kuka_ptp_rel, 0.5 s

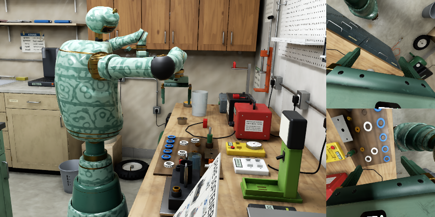R joints 100 54 -89 123 133 -113 35, 382 -216 226, 1 0 -100, -95 32 -1, 110. L joints 135 79 -107 130 157 -129 98, 309 341 310, 0 0 -100, 0 100 0, 110. Torso joints 415. Base. Camera -10 -1570 542, 23 94 -24, 97 -23 1

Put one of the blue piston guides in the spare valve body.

R: PTP_REL {A1 0.15, A2 -0.12, A3 -0.06, A4 0.18, A5 0.07, A6 -0.01, A7 0.30}
L: PTP_REL {A1 0.10, A2 0.32, A3 0.01, A4 0.11, A5 0.10, A6 -0.20, A7 -0.02}
SET_base({forward 5.6, left -32.6, turn_left -6.56})
